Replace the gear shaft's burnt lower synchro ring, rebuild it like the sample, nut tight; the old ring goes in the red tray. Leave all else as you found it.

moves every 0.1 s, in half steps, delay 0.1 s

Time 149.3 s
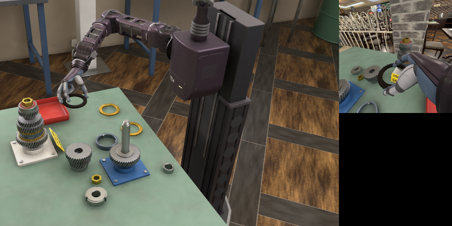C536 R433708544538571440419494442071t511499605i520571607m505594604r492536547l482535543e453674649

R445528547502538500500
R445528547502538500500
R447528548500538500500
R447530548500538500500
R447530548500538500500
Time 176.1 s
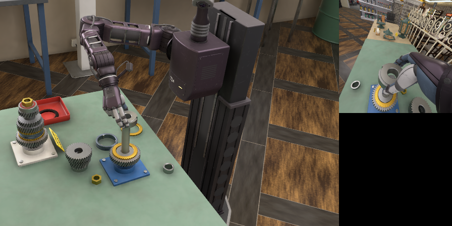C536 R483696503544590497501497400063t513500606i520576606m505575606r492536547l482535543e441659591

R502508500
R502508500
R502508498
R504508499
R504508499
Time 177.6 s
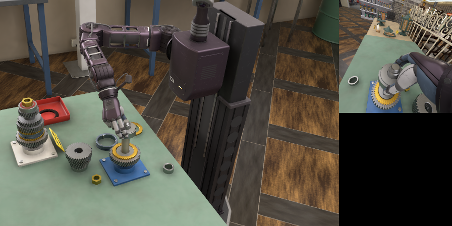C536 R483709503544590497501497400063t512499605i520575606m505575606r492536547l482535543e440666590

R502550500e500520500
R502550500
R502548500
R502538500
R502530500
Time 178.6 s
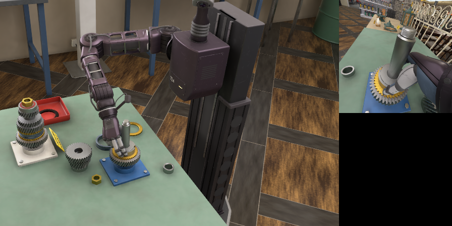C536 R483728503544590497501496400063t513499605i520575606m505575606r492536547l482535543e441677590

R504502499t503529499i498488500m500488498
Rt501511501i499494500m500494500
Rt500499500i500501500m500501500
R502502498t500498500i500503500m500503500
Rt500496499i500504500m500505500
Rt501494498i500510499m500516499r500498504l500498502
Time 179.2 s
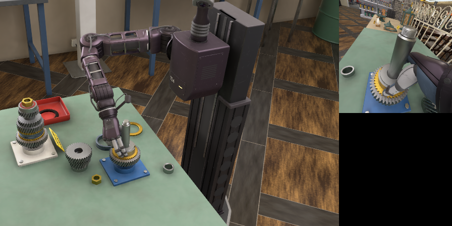C536 R483728503544590497501496400067t512497605i521577606m506576606r492536547l482535543e441677590

Rt501493498i499508499m499517499r500499503l500499502
Rt500495499m499511499r500498505l500499503
Ri500503500m500501500r500500503
Rm500497500r500500503
R496496499i500502499r500500503l501498503
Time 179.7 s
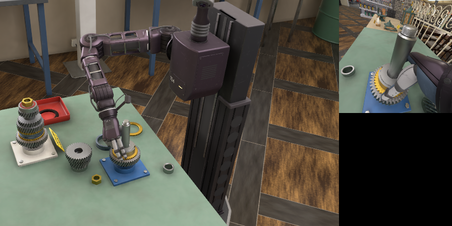C536 R483728503544590497501496400081t513489603i520587605m505593605r492534552l481534546e441677589

R480488500r500500502
R459480499r500500502l501499502
R436470500i500503499l500500501
R427470507r500499501
R433482524500502502500
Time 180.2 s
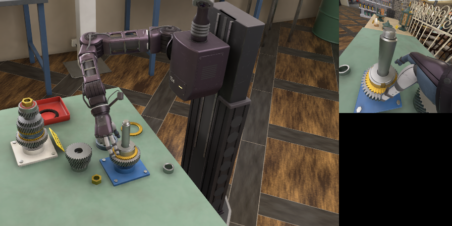C536 R474724503544590497501496400081t512489603i520586605m505590605r492534555l482532549e440677592

R449502544499502504500l500501501e495498552
R473526568501502506500
R492542584503502507500
R501548590503504507500
R502550586501504506500
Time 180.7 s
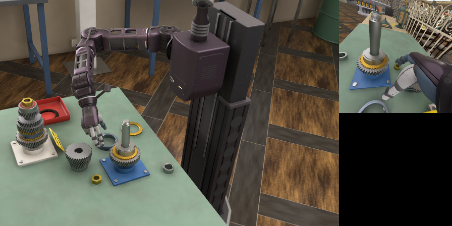C536 R462726514541591497500496400081t512489603i520588605m505590605r492533556l482533550e439678607

R503552579501502504500
R503550562501500504500
R501544535
R501532513
R502516500e500500500
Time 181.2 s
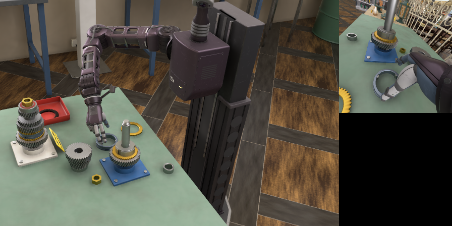C536 R462740535537593496498497400081t512489603i520588605m505590605r492533556l482533550e442683624

hold
hold
hold
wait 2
R500498498
hold
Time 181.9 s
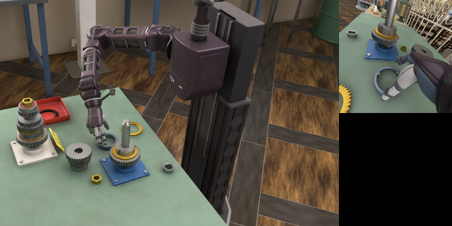C536 R462743536537593496498497400081t512489603i520588605m505590605r492533556l482533550e442683624

hold
hold
R502518500
R502536500
R506540499
R508532500
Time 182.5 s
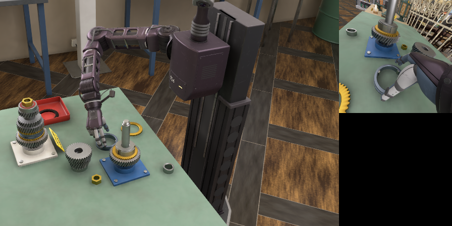C536 R461746536537593496498497400081t512489603i520588605m505590605r492533556l482533550e443685623

R508518500
hold
hold
R502504500m500493500
Rm500487500
Rm500487500
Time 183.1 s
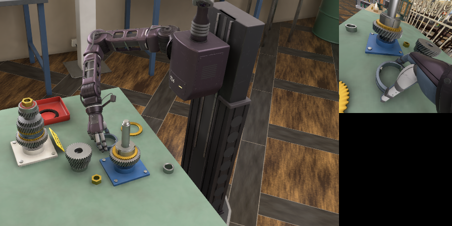C536 R462750536537593496498496400081t513488603i520589604m505589605r492533556l482533550e443687622

Rt500502501m500496501
Rt500511503i500496501r500500499l500500499
Rr500500498l500500498
Rm499495501
Ri500495501r500500498l500500498
Rt500510503m500494501
Rt500512503i500495502m500493500r500501498
hold
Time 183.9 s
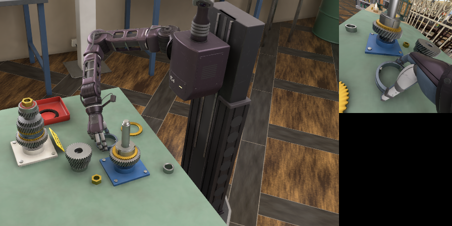C536 R462750536537593495498496400081t513488603i520588605m506584605r492534553l482533548e443687623

Rt500514503l500501499
Rt499514503i499494502m499492501r499500499
hold
Rt499514503i499492502m499490501r500501499l501500499
Rt499516503i499491502r500501499
Rt500517503m500489500
Rt500519503i499491502m500488500r500500499l500500499
Rt499520503m500487500
hold
Rt499522503i499489503m499486500r500501499l500500499
hold
Rt500524503i499487503m500484500r500501498l500501499
hold
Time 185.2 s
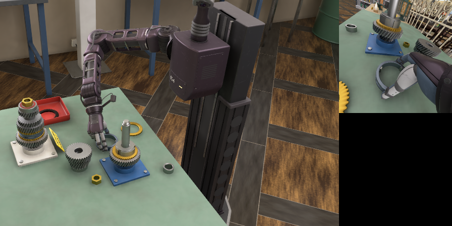C536 R462750536537593496498496400081t512492604i520588605m505585605r492536549l482534544e443687623

Rt500527503i498485503m500483500l500501499
R502504500
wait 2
R502492500
R502476500
R502450498
R502430498
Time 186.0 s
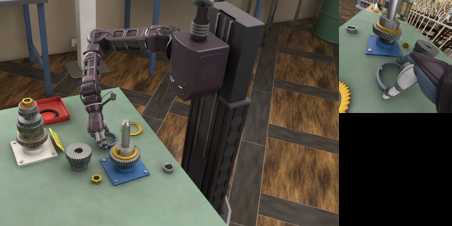C536 R462748536537593496498497400081t512492604i520586605m505584605r492536548l481535543e443686623

R502410498t502528503r500500499e495454513
R502400500e495444511
R502396498
R505396497
R508398493
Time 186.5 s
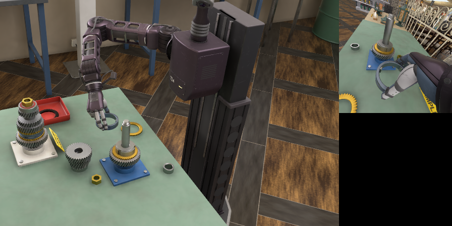C536 R463722536537593496498497400081t512492604i520586605m505584605r492536547l481535543e442674626

R511398488
R518402473
R527410461e494446462
R537428443
R546444428500502500500
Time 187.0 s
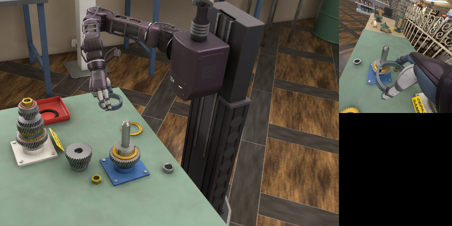C536 R467697529537593496498497400081t512492604i520586605m505584605r492536547l481535543e441662621

R552466419
R553482415
R550490421e507476413
R546496430e510478424
R533508454
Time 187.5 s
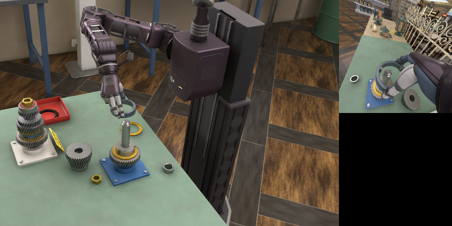C536 R480690508537593497497498400081t512492604i520586605m505584605r492536547l481535543e441652598

R518520475
R506516491
R502504498
hold
hold
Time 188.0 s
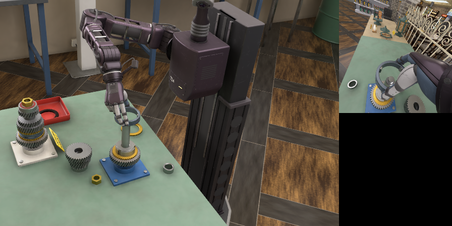C536 R484693503537593496497497400081t512492604i520586605m505584605r492536547l481535543e442652590

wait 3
R502500500
hold
Rt500527503
hold
hold
R502514500
R502536500
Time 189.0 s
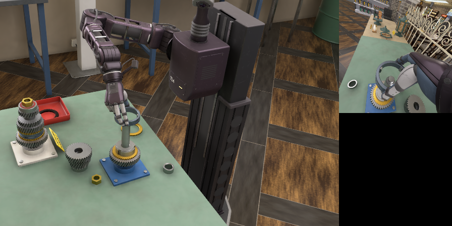C536 R483693503537593496497497400081t512492604i520586605m505584605r492536547l481535543e442652591

R500558500498500500500
R500574500
R500582500498500502500
R500580500e497542495
R502566500e499534494
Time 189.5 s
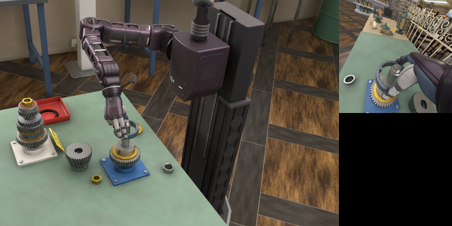C536 R483707504537593495497496400081t512492604i520586605m505584605r492536547l481535543e441662590

R502550498e498532498
R502534498e498524498
R502520500e500510498
R502514500
R502510500t502527503m500483500
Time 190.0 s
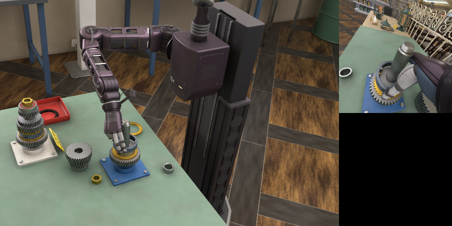C536 R483723504537593495497495400081t512492604i520586605m505584605r492536547l481535543e440669589

R502506498
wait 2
R502498500
hold
R502502500
R502506500
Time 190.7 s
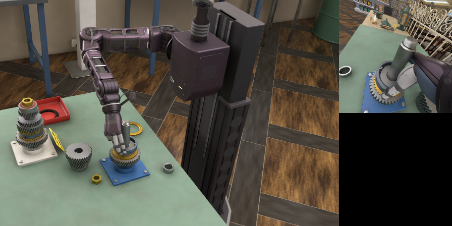C536 R483724504537593495497495400081t513492604i519586605m505584606r492536547l481535543e441670589

R502508498
R502508498
R502506500
R502506500
R502508500
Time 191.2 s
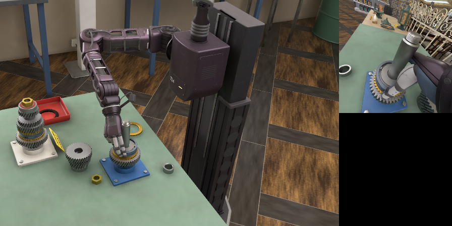C536 R483727504537593495497496400081t513492604i519586605m505584606r492536547l481535543e441672589

R502508500
hold
Rt500527503m501483499
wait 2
R502502498t500513503i499493502m500491501
Rt501500500i499500500m499500500
Rt500499500i500502500m500502500
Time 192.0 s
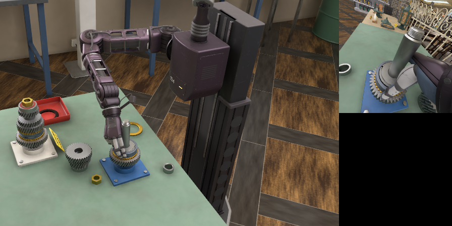C536 R483728504537593495497495400081t513490603i520587605m505584606r492536547l481535543e441673589

Rt500498499i500502499m500504500
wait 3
Rt499503501
hold
R492496500
R475488501t499504502
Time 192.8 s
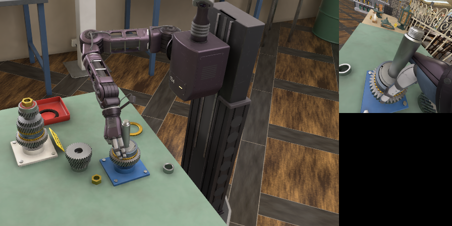C536 R483728503537593495497495400081t513486602i520589604m505588606r492536547l481535543e441673589

R450478503
R425468504t500501500
R418470519498496498500t500499500m500501500r500500502l500499502
R425484543502486492500r500499503l500499503
R438502566503478486500r500498506l501498504
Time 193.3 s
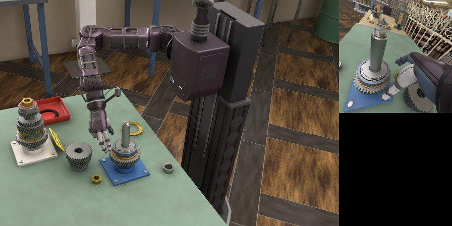C536 R468722505538593495498495400081t513489603i519587605m505589606r492536547l481535544e439671595

R457518585504470482500l500500503
R474530593504466482500r500500503l500500501
R489532588504466482500r500500502l500500501e507530542
R509532582504468482500l500500501
R526532577506468483500r500499502l501499502
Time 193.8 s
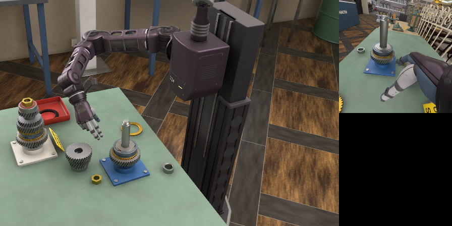C536 R457727528551586509523497403081t513489603i519587605m505589606r492534554l482534548e440682610

R545534573506466481500l501499502
R563534569506466481500t500501500r500500501
R572534563506468483500
R570536556505470485500e508524510
R557538541503476486500e507522504
